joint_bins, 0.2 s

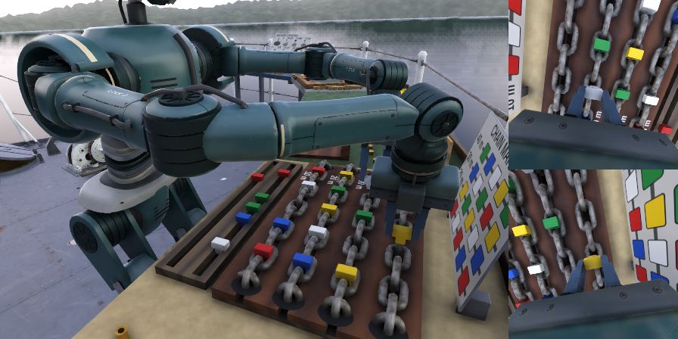R joints 87 17 -85 55 -85 85 -53, 601 -94 80, -1 21 -98, 100 0 -1, 29. L joints 87 28 -86 80 -86 82 -38, 531 88 80, 0 -20 -98, -100 1 0, 29. Torso joints 377. Base. Camera 584 -607 399, -39 82 -41, 91 42 -3

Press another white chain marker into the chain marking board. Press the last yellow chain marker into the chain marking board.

125 127 127 125 127 125 126 36 124 127 127 126 126 125 127 36 128 128 128 128
